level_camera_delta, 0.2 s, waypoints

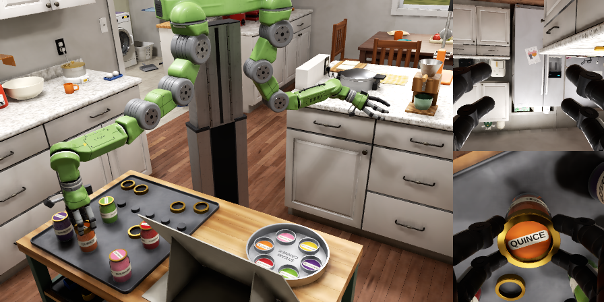R -502 783 1028, 0 100 0, -62 0 78, 40, tips 19 -27 146, 18 28 146, -18 28 145, -18 -28 145. L 692 716 1704, 86 35 -37, 40 0 92, 67, tips 18 42 147, 18 -42 147, -18 -42 147, -18 42 147. Base. Camera 883, -2 46 89, 100 5 0

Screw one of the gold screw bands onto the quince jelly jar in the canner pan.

R500499500500500500485t500529488i503458480m503458480r503540482 L500500500500500500501t500501500i500500500m500500500r500500500 B500500500
